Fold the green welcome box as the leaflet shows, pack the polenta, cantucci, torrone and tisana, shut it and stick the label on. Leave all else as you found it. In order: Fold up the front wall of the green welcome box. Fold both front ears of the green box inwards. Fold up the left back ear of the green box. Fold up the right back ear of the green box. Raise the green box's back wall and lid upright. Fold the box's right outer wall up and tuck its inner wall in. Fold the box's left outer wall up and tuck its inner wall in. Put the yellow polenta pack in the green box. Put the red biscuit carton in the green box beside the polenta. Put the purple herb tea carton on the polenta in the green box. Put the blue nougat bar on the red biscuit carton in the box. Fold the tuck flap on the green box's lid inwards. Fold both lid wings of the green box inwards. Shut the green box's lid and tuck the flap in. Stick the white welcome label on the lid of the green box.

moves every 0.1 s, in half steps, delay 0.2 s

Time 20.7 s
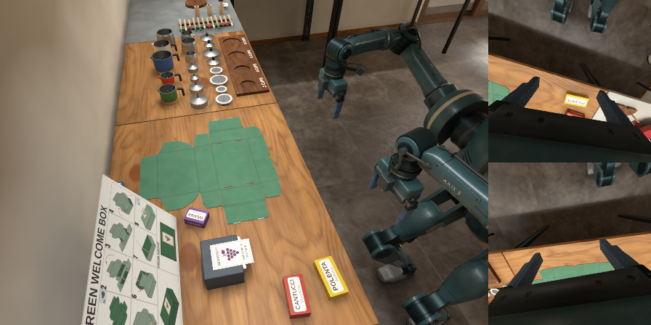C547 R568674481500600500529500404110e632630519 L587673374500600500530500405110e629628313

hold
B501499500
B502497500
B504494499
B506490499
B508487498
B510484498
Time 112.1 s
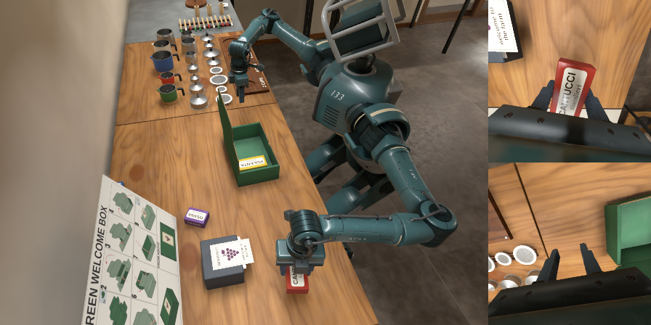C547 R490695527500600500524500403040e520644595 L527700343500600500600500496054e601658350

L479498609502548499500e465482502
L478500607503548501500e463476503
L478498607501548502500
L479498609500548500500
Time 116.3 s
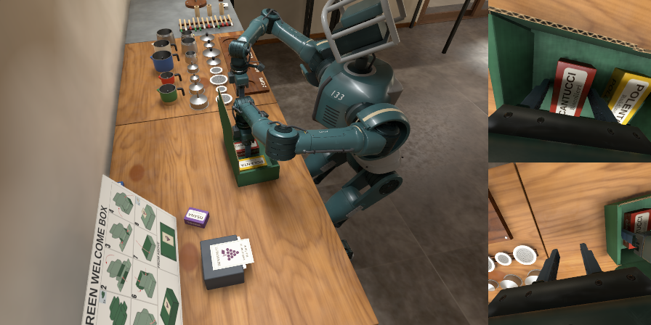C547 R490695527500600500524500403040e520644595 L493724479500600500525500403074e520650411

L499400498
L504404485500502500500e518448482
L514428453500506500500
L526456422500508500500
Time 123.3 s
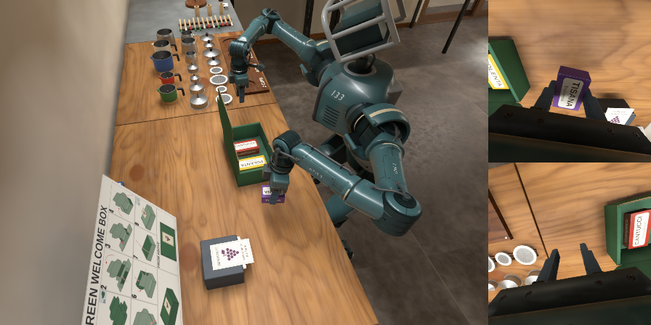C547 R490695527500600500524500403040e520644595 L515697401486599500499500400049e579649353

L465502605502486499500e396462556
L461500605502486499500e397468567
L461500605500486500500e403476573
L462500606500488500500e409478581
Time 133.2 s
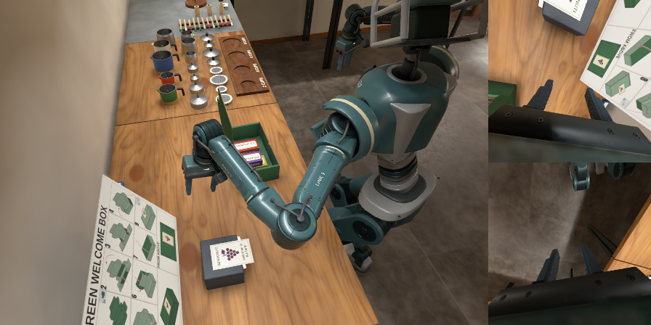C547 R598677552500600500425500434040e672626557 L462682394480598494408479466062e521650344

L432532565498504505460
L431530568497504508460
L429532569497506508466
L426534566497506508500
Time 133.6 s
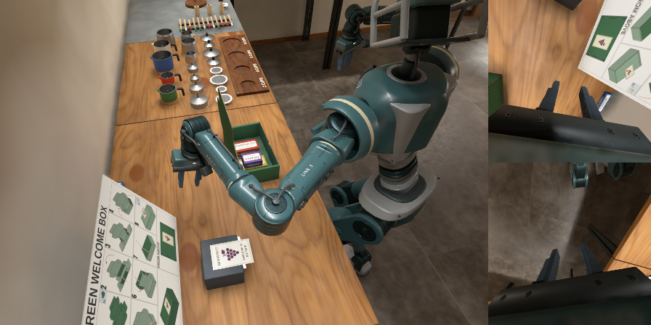C547 R598677552500600500425500434040e672626557 L449689406477597493408476469034e509646353

L421534557497504513500
L413536546496502518500
L406536531494502523500
L402536518494502528500
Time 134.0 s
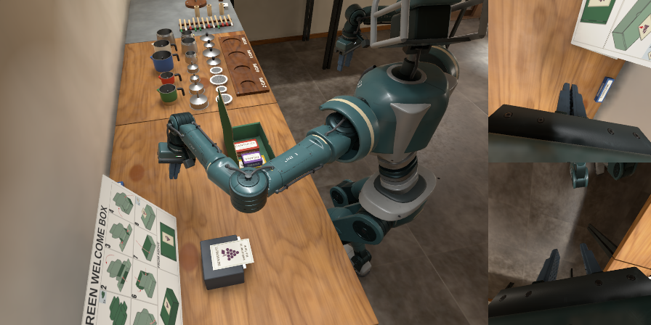C547 R598677552500600500425500434040e672626557 L435695419472596492408471473003e496643366

L399534504491502531500e474502547
L395534496492500533500e473502549
L396534494491500536500
L398532493491500536500
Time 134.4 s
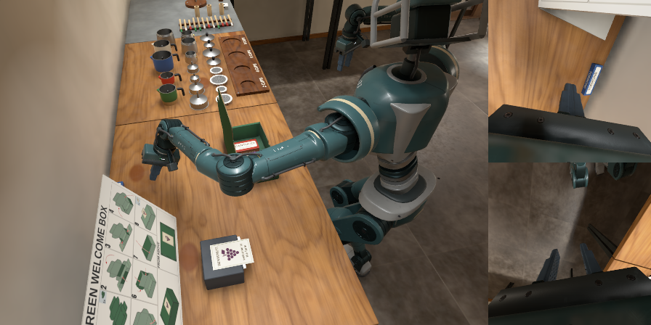C547 R598677552500600500425500434040e672626557 L412704424453587487416452477000e489643378

L401532494493500535500
L411528493493500530500
L428522494495500525500
L458510496496500515500
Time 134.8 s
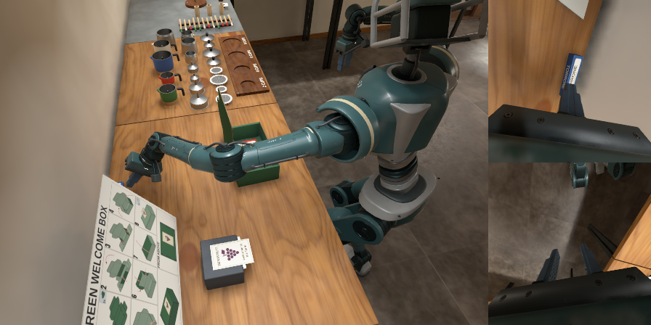C547 R598677552500600500425500434040e672626557 L390711423433572481430431481000e484647391

hold
hold
hold
hold
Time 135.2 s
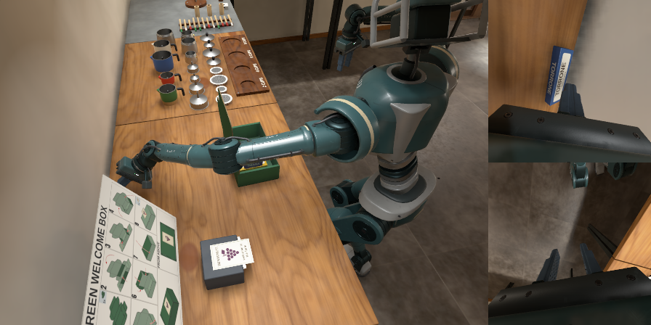C547 R598677552500600500425500434040e672626557 L380714422425563479439423483000e482651400

hold
L492510497
L485520496
L487524497
L493518499
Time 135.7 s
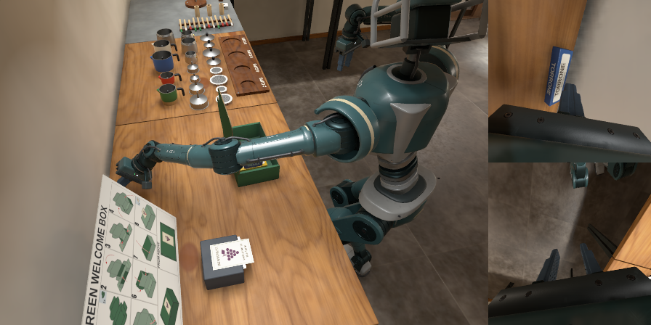C547 R598677552500600500425500434040e672626557 L380715422425563479439422483000e482652401

L496514500
L497512499
L500508500
hold
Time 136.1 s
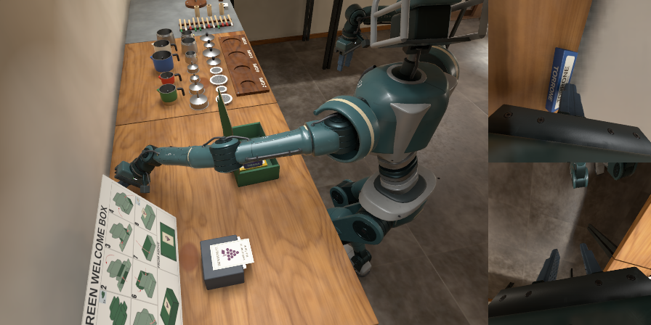C547 R598677552500600500425500434040e672626557 L378719421425563479439422483000e482655406

hold
L522508504502500495500
L543508510504500489500
L554506513503500487500
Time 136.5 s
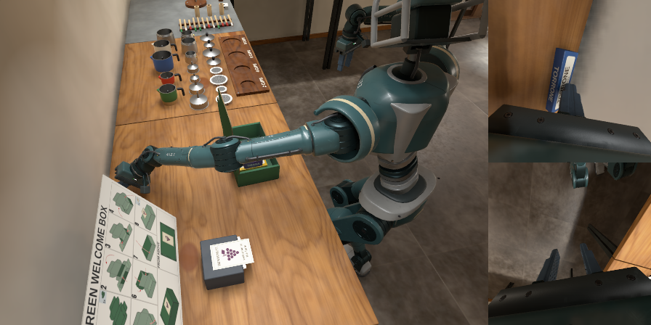C547 R598677552500600500425500434040e672626557 L378719421425563479440422483000e482656406

L552506514503500487500e503476465
L552506514503500487500
L553506512503500487500
L553506512503500487500
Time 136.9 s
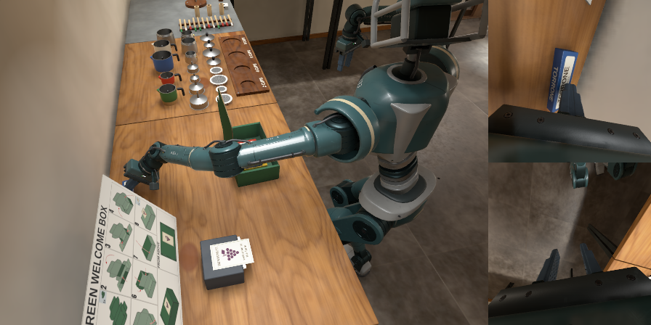C547 R598677552500600500425500434040e672626557 L387719424429568481434427482000e483651397

L553506512503500487500
L554506513504500487500
L554506513504500487500
L553506512503500487500
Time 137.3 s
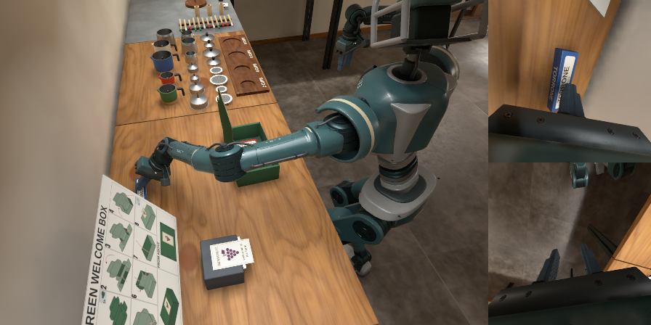C547 R598677552500600500425500434040e672626557 L398719427435574482429433480000e484648391

L551506513503500487500
L551506513503500487500
L547504510503500487500
L530486507504500485500
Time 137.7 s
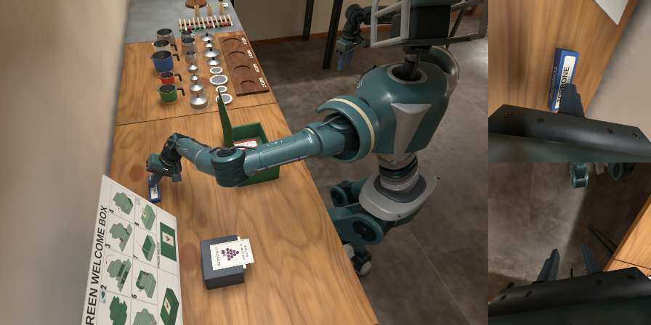C547 R598677552500600500425500434040e672626557 L409719430442580484423440479000e486647386

L510470502505500484500
L500474500504500489500
hold
hold
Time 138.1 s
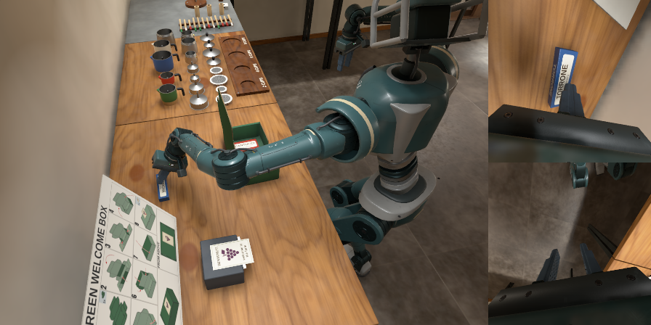C547 R598677552500600500425500434040e672626557 L416716432450586487418448477000e487646383

hold
L502500499502500490540
L502502499505500479540
L502502499506500472540
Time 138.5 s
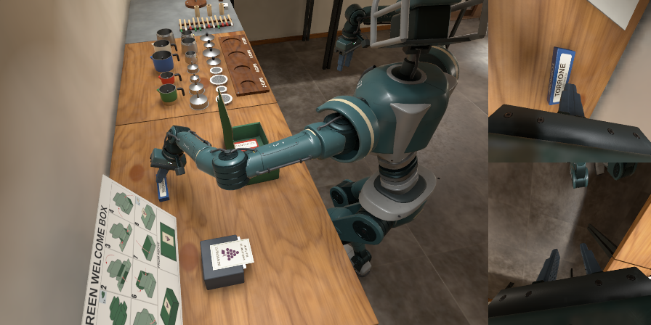C547 R598677552500600500425500434040e672626557 L416715432452587487416450477000e487645383

L504502498507500470540
L504500500508500471540
L504500500508500471500
L504502498507500470500e488496535
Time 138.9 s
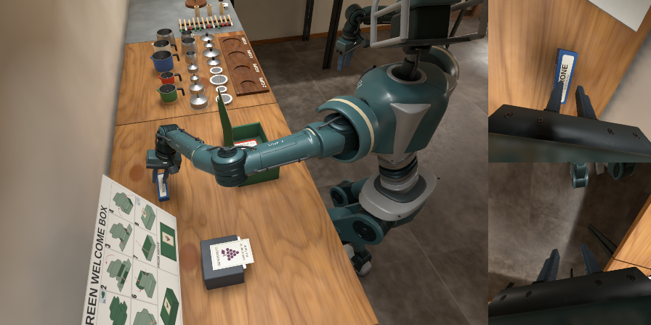C547 R598677552500600500425500434040e672626557 L416716432469595491409468475029e486645386

L502500499508500471500
L503498501508500476500
L504502500505500479500
L502514499503500487500
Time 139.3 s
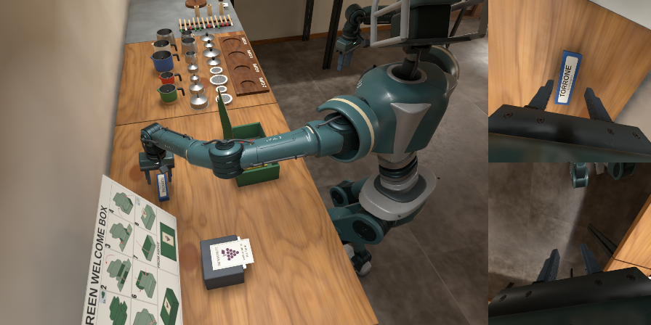C547 R598677552500600500425500434040e672626557 L417716432490599497404490474060e484645393

L500526500
L500532500
L498528501
L499526498
